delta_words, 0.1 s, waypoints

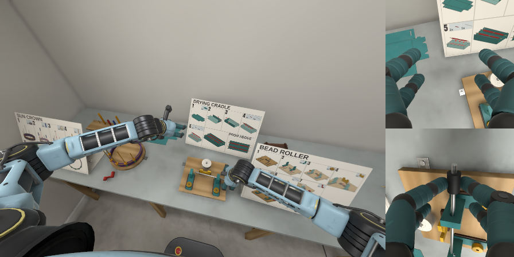R 172 687 286, -4 96 28, -24 26 -94, 11, tips 19 -9 131, 19 18 133, -19 34 131, -19 -34 130. L -82 484 451, 32 69 65, 90 0 -44, 69, tips 19 42 131, 19 -42 131, -19 -42 131, -19 42 131. Base. Camera 760, 0 74 68, 100 0 0

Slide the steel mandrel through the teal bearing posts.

R left 3 up 1 away 3 ccw 2 tipright 1 close 11t500507497i500487496m500500500r500501500 L right 0 close 1t500500500i500500500m500500500r500500500 B500500500
